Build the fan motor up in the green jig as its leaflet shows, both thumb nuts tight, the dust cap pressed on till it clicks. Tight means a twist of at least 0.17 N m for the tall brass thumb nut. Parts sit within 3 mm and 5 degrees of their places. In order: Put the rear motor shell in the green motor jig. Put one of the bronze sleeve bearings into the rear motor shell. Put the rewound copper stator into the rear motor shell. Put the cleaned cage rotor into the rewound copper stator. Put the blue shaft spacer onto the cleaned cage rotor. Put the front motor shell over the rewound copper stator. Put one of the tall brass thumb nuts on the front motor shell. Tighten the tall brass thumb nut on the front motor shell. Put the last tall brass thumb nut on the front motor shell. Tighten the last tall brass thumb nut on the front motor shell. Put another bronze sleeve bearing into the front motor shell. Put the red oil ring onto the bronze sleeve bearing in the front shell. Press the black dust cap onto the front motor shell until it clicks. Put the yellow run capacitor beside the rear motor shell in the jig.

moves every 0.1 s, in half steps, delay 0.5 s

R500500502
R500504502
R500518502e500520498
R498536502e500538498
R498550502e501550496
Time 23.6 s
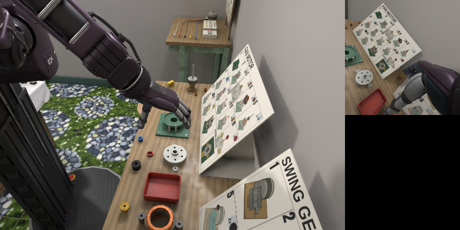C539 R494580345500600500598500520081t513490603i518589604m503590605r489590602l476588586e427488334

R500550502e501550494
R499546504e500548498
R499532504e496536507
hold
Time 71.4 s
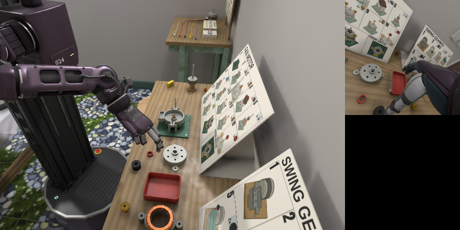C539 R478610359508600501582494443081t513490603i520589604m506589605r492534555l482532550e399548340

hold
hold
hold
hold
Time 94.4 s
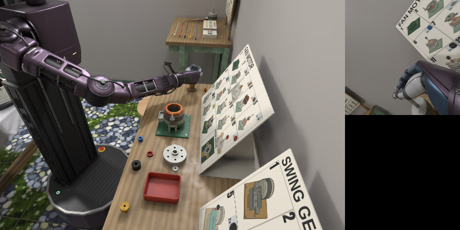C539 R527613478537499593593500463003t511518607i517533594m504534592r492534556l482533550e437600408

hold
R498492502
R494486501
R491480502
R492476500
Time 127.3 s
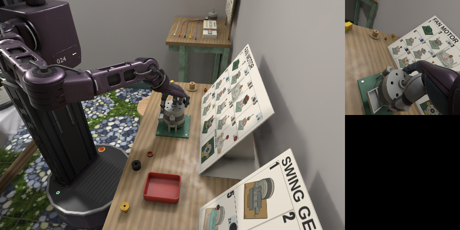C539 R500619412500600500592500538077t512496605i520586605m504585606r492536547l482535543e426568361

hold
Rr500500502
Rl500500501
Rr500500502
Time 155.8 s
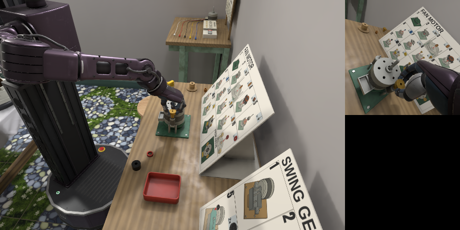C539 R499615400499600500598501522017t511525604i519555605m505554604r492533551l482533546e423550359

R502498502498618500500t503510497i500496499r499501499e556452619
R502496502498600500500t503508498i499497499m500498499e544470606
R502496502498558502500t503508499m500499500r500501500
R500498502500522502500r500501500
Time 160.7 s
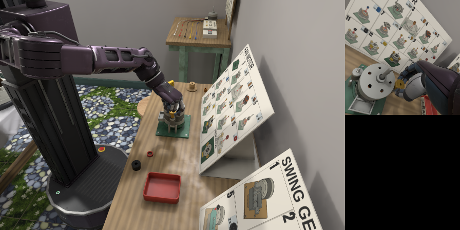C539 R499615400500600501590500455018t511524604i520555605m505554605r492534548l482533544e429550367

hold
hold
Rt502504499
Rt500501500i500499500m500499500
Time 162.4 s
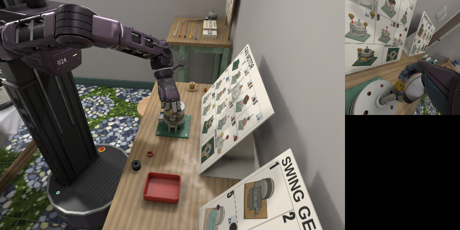C539 R499615400500600499534499406030t512518605i520560605m505560605r491534553l482534547e440541388

R497498503500400500500l501500501e466506460
R499500504500416500500
R501498504500422498500
R502498502502424498500l500499501e488566469
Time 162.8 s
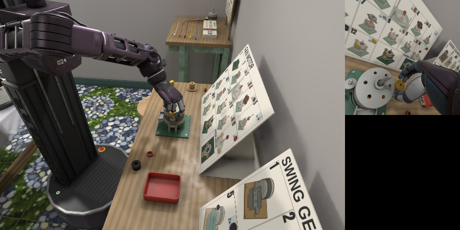C539 R499615400500600500587500451030t512518605i520560605m505561605r491534555l481534548e431542372

R502498500502424500500e492598472
R500500500500418500500
R498500500500406500500
R499500504500402498500
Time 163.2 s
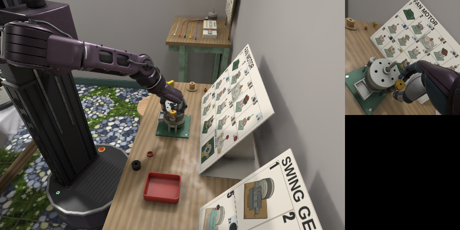C539 R499615400499600499598501519030t512518605i520560605m505561605r491534556l482534549e424544363

R499500506500430498500
hold
R498498502498494500500
hold
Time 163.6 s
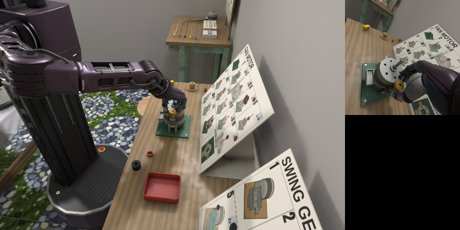C539 R499615399499600500575501566030t512518605i520560605m505561605r492534556l482533550e423559358

hold
R501500504500502500500t500505500i500495500m500496500
R502500502500504500500
R500498502498508500500t500505500i500495500m500496500
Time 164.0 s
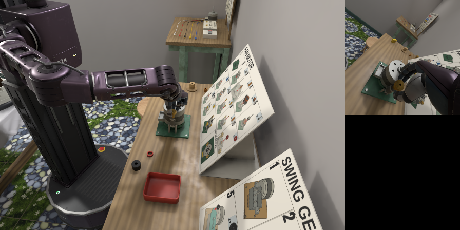C539 R499615400500600500537500593030t512518605i520560605m505561605r492534556l482533550e428567364

R498498502498516500500t500503499m500499500
R498498502500548500500t501516495i499493498m500494498r500500498l501500498
R500500502500582500500t503528489i498486495m500488495
R499498504500594500500t505530487i498484494m499487494r500500497e475432476
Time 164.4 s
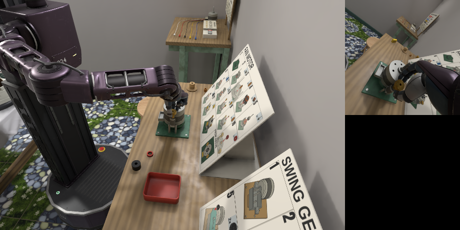C539 R499615400500600500537500593026t513520605i520558605m505559605r492534556l482533550e428567364

R499498504500586498500t505527488m499489495l501500498
R499498504500582498500t505524490i498486495m500491496r500500498
R499498506502582500500t505520493i498489497m500493498r500500498l500500498e502464509
R499498506502584500500t504515496i498491498m500495499r500500498l500500498
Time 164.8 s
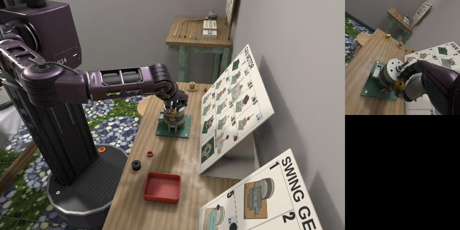C539 R499615399500600499558501582018t512525604i520555605m505555604r492534555l482533549e426565361

R501498504500590500500t504509498i498494499m500498500r500500498
R501498504498600500500t504506499i498495499m500499500r500500498l500500498
R501498504500612500500t504504499i499496499m501500500r500501498l500501498e546494553
R501500504500616498500t504504499i499497499m500501500l500501499e553482573
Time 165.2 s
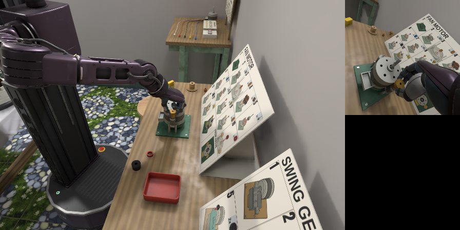C539 R499615399500600499594500535016t511526604i521554605m505553604r492533552l483533547e422552359

R501500504498616500500t503503499i500498499r500502500l500501500e558462599
R501498504498616502500t503503499m500501500r500501501l500500502e558454619
R502496502498600502500t503506499i500497499m500499500r500500502e546466608
R502496502498560500500t504511498i499495499m500497499r500500501
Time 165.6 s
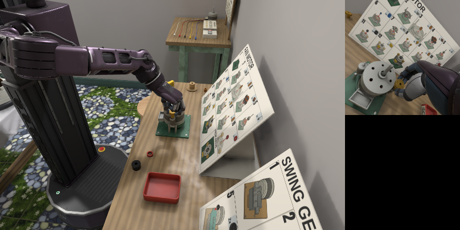C539 R499615399499600500598500481018t511524604i520555606m505554605r492533550l482533545e426550363

Rt503517495i499493498m500494498r500500499l500500499
Rt502516495i499493498m500493497l500501498
Rt501510497i499496499m500496498r500500498
Rt500508498i499497499m500497499
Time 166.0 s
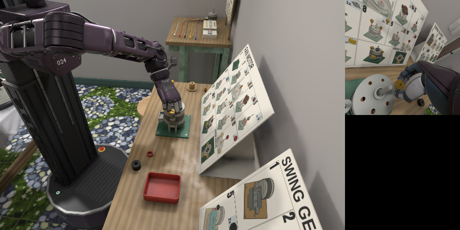C539 R499615400500600500548500412020t512522604i520554605m505555605r492535550l482534545e437543381

R498500502500496500500t500504499i500499500m500499500
R498500502500488500500t500499500i500501500m500501500r500500501l500499501
R498498500500454500500t500498500i500503500m500503500
R498500500500416502500t500496500i500505500m500505500
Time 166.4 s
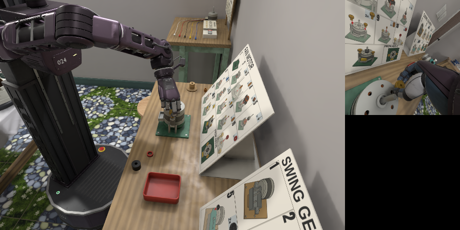C539 R499615400501600500532500405017t514524604i520553605m505555604r492535549l482534544e440542388

R496500501500394502500i500504500m500504500e453508408
R496500501500386500500m500502500
R498500502500384500500t499499500i500502500r500500501l500500501
R500498502500386500500t499499500r500500502l500500502
R499498504502398500500t499499500i500502500m500501500l500500503
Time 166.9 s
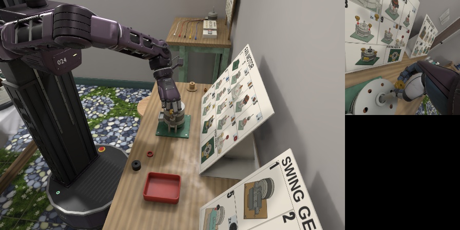C539 R499615400500600500544500410020t514522604i520554605m505556605r492535549l482534545e439541386

R500498502502410500500t499499500r500500502
R500498502502420498500
R501498504500424498500r500500502l501500501e486558470
R501498504500422498500e493590474
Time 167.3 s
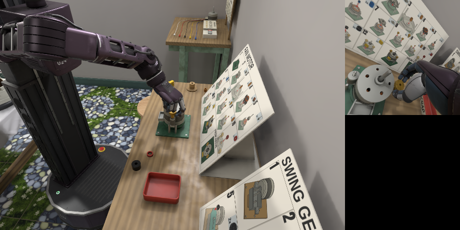C539 R499615399500600499594500465027t514519604i520559605m505560605r492535550l481534545e429542369

R500500502500418500500r500500502l500500501e503600488
R500500500500410500500l500500501
R500500502500402500500
R499500506500424498500r500499501
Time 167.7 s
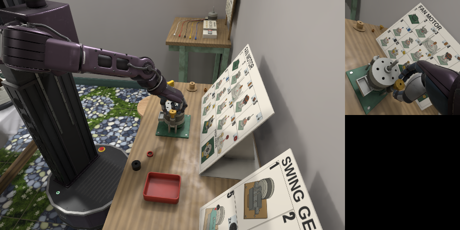C539 R499615399499600499596501529030t513518604i520560605m505561605r492535552l481534548e423546361

R499500506500464498500
Rl500499501
hold
hold
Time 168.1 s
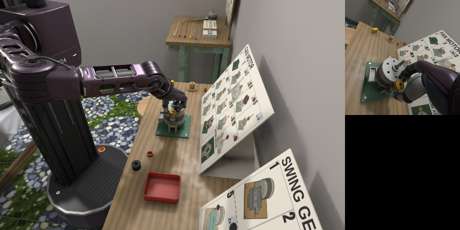C539 R499615399500600499565501576030t513518604i520560605m505561605r492535554l482534549e424563359

R502500502500502500500t500505500i500496500m500496500
R500498502500504500500
R500498502500508500500i500496500m500496500
R500498502498516500500t500503499i500499500m500499500
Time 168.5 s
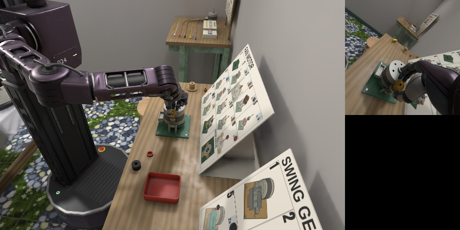C539 R499615400501600500536500593030t513518604i520560605m505561605r492534555l482533550e428567364

R500500502498548502500t501515495i499494498m500494498r500500499l501501498e477478474
R500500502498582500500t502522492i499490497m499491496r500500497
R497498503500594498500t502518494i499491497m500493497e468430470
R499496504502588498500t503520493i498489497m500494498l500500498
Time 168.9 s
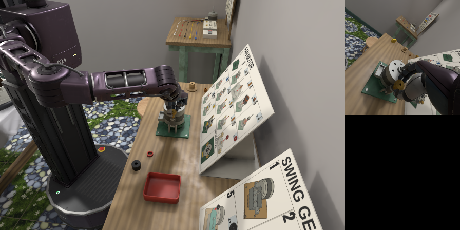C539 R499615400501600500538500592023t513522605i520557605m505557605r492534555l482533550e428567364

R499496506502580500500t505523491i498487496m500493497r500500498l500500498
R499498506500582500500t506524490r500500498e504468509
R499498506500584500500t507527489i498485495m499490496r500500498l500500498
R501498504500594498500t507525490m500490497r500500498
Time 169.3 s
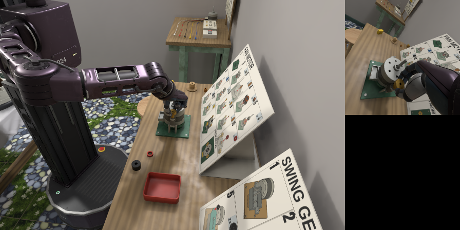C539 R499615399500600498571501570016t512526603i520556605m505553603r492534553l482533548e424563359

R501498504500604498500t507521493i498488497m500492498r500500498l500501498
R503498505498612500500t507516495i498491498m500495499r500501498e549490558
R503498505498614500500t507512496i499493498m500497499l500501498e556476578
R503498505498616500500t507509498i499495499m500499500e560458601
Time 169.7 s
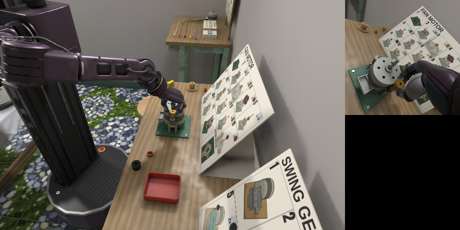C539 R499615399499600499596501528015t510526603i520555605m505553603r492534551l482534547e422551359

R501500504498616500500t506507498i499497499m500501500r499501499e556452619
R502498502498598500500t505505499m500502500e543460610
R503496503498556500500t503504499i499498499r499501501l500500501
Rt503506499i500497499r500500502l500499502
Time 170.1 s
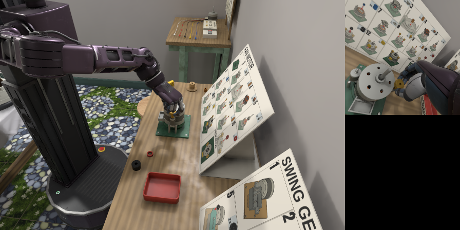C539 R499615399500600501592500460016t510526604i520555605m505552604r492534549l482534544e428550365

R500498500t504511498i500495499m500497500
Rt504517495i499493498m500494498r500501500
R500498502500500502500i499493498m500494498r500501499l500501499
R502498502500496502500t501506498i500498499m500499499r500500499l500500499
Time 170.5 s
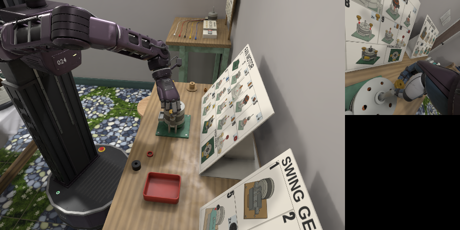C539 R499615400501600500540500408018t512524604i519555605m505554604r492535548l482535543e439542386

R502498500500486502500t500498500i500501500m500502500r500499500
R502498500500452500500t500496500i500503500m500504500
R500500502500414502500t500496500i500505500m500505500l500500501
R496500501500392502500t500497500i500503500e453510406
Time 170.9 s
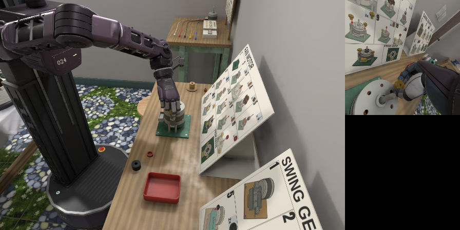C539 R499615400501600500532499405018t513524605i520554605m505554605r491535549l482534545e440541389

R496498501500386502500r500500501
R498498500502386500500i500501500r500499503l501500501
R500498502502388500500m500501501r500499504l500500502
R500500502500400500500l500500502
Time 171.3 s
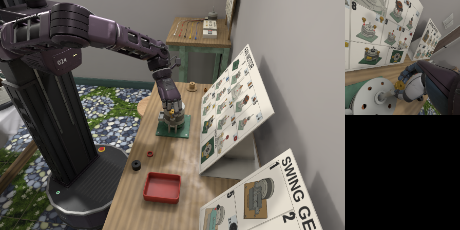C539 R499615400501600500545499411022t512521605i519556605m505556604r492535549l481534544e438540386

R500500502500412500500i500501501m500501501r500500503l500500502
R502498502500422500500
R502498502500424498500r500500502l500500501e490556473
R502498502500424498500l500500501e492594472
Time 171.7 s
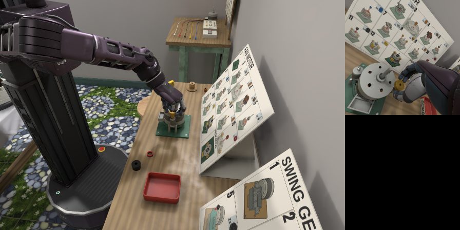C539 R499615400499600500597501476028t512518604i520559605m505559604r492534551l482534545e429542369

R500500500500420500500l501499502e500610484
R498500500500410500500
R500502502500402500500
R499500506500426498500
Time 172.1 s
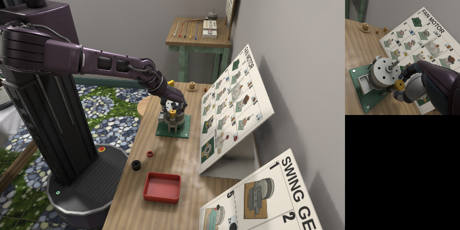C539 R499615400500600499593501536030t512518604i520560606m505560605r492534554l481534548e424545362

R499498506500464500500
hold
hold
hold
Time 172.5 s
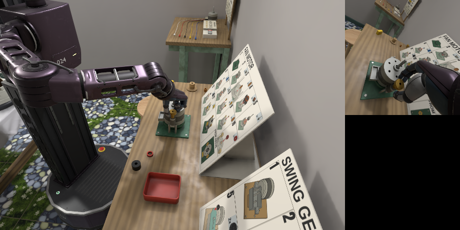C539 R499615399500600500558500581030t512518604i520560606m505560605r492534555l482533550e424564359

R502500502500502500500t500505500i500494500m500495500
R500500502500504500500
R500500502500508500500t500505500m500495500
R500498502498516500500t501509498i500494498m500495498r500500499
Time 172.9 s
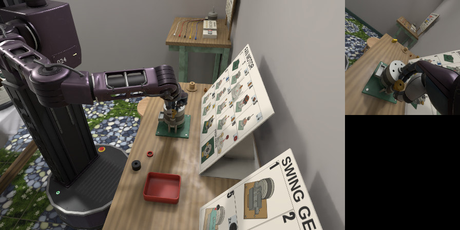C539 R499615400500600500536500593030t512518604i520560606m505560605r492534555l482533550e428568364

R500498502498548500500t502517495i499490497m500492497r500500497l500500498
R500498502498582500500t502514496i499492498m500495498e462458459
R498498502500596498500i499492498l501500498
R497498503502590498500t502510497i499493498m500497499r500500498l501501498
R499498504502586498500t502506499i499495499m500498500r500500498
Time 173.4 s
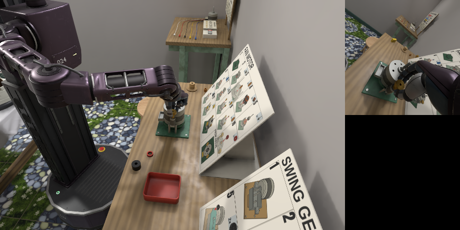C539 R499615400500600500539500592021t512522605i520556606m505556606r492534555l482533550e428568364

R499498504500588500500t502504499i499496499m500499500r500500498l500500498
R499498504500592500500t502503499i499497499m501500500r500501498l500500498
R499498504500600500500t502502499r500501499l500500499
R502498502500608498500t502502500r500501500l500500501
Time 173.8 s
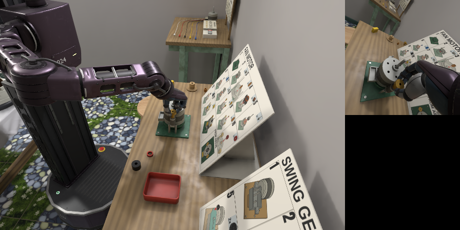C539 R499615399500600499576501564017t512525604i520555606m505553605r492534553l482533548e423561358

R501498504500614498500t503503500m499499500r500500501e550484562
R499500504500616500500t503507499i499496499m499498499e560456591
R499500504498616502500t504508498r500500499l500500499e559438613
R502498502498614502500t503506499i500497500r500501499e555450623
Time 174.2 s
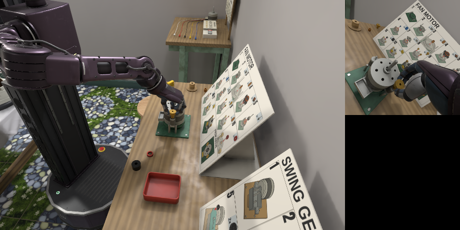C539 R499615400499600499600501510018t511524604i520555606m505554605r492534550l482534545e423552359

R502498502498586500500i500498500m500499500
R501496504498544500500e517494545
R500498502t504505499m501500500
Rt503504499r500500501l500500501
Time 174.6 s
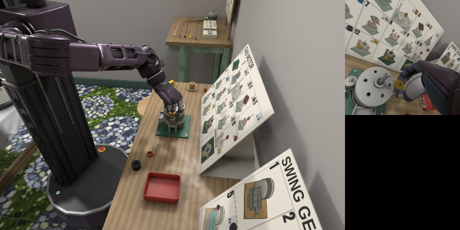C539 R499615399501600501584500446019t511522605i520554605m505554605r492534551l482534546e432549371

Ri499499500
R500500502502498502500t502502500i500499500
R500500502502494502500t500501500i500499500r500500499l500500499e498492502
R500500502500478500500t500499500i500501500m500501500r500500499l500500499e493484494
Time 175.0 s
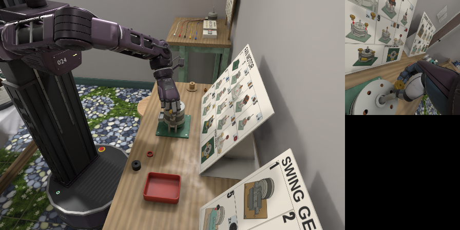C539 R499615400501600500534499406019t511522605i520554606m505554605r492535550l482534545e440543387

R500500502500440500500t500497500i500504500m500504500
R497500503502406502500t501495500i500508500m499506500e463504418
R498500502502388502500i500506500m499505500r500500502l500500501e450528393
R498498500500386500500t501499500r500500503l500500503
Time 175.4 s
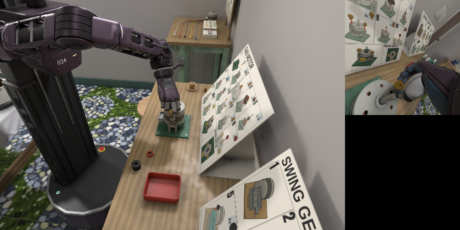C539 R499615400501600499532499405020t511522605i520554606m506554605r492535551l482534546e440542388

R500498500500386498500
R499498504500390500500
R497500503500402500500r500499503l501499502
R500500502502416500500l501499502
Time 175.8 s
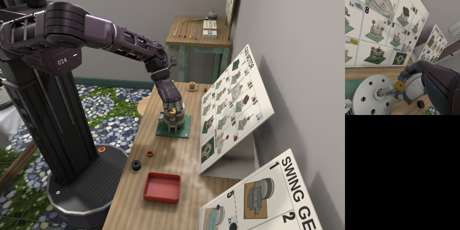C539 R499615400500600500565500424026t511519605i520558606m506558605r492535550l482534545e436540380

R502498502502424500500l500500501
R501498504502424498500i501498499l500500501e488568473
R499498506500422498500e497598479
R497500505500414500500
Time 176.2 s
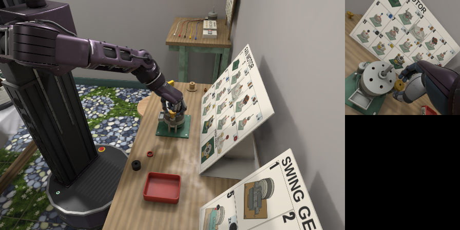C539 R499615400500600499598500483031t512517605i520561606m505560605r492535553l481534548e426544364

R492500508500404502500
R494498507500406500500
R499500504502440500500
hold
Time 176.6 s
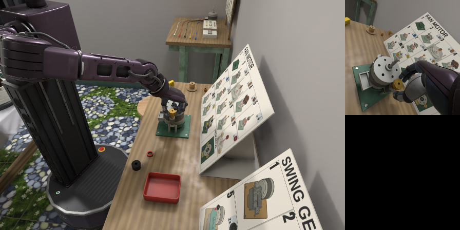C539 R499615399499600499592501540031t512518605i519562606m505561605r492534555l482533549e423551359

R498500502500496500500
hold
Rt500503500i500499500m500498500
R502498502498502500500t500506500i500496500m500496500
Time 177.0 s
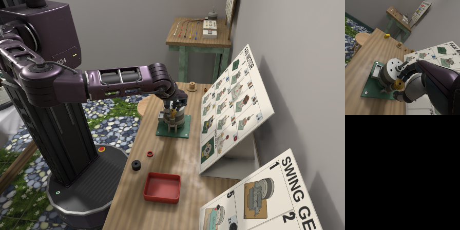C539 R499615400500600499546500589030t512518605i520560605m505561605r492534555l482533550e427566362

R502498502498504500500m500496500
R500498502500506500500i500496500m500496500
R498500502500510500500t501506498i499498499m500498499
R498500502500538500500t502517494i498493498m500493497r500500498l500500498
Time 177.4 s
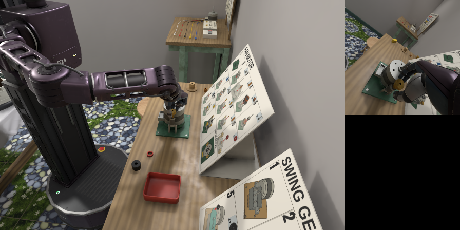C539 R499615400500600500537499593030t512518605i520560605m505561605r492534555l482533550e428567364

R500500500498574500500t502518494i498492498m500493497l501500498
R500498502498592500500t502519493i499490497m500492497r500500497
R499498504500590500500t503522491i499487496m500491496l501501498e484422488
R499498504502582498500t503524490i498486496m499490496r500500498
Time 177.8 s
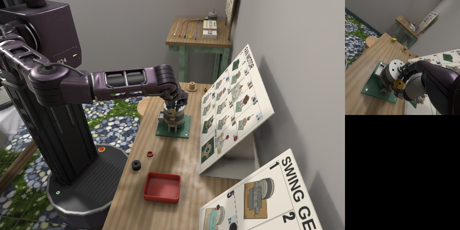C539 R499615400500600500538500592022t512523605i520557605m505557605r492534555l482533550e428567364

R499498504502582500500t504526489i498486496m499489496r500500498l500500498e500446508
R499498504502586500500t504523491i498487497m499490497r500500498l500500498e508486510
R502498502500592498500t503518494i499490498m500493498r500500498
R502498502500600498500t503513495i498493498m501496498r500500498l500500498
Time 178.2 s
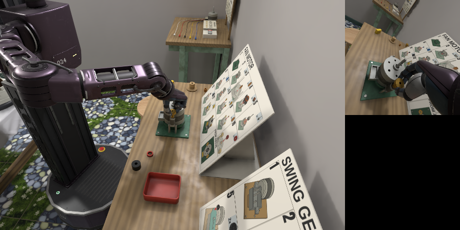C539 R499615399500600498573501569016t513527604i520557605m505554604r492534553l483533548e423562358

R503498503500610500500t503510497i498495498m501498499r500500498e544490551
R503500503500616500500t503507498i499497499m501500500l500501498e557474576
R502500502498616500500t503505499i499498500m500501501r499501499l500501499e560452599
R502498502498616502500i500499500m500502501l500501500e558444619
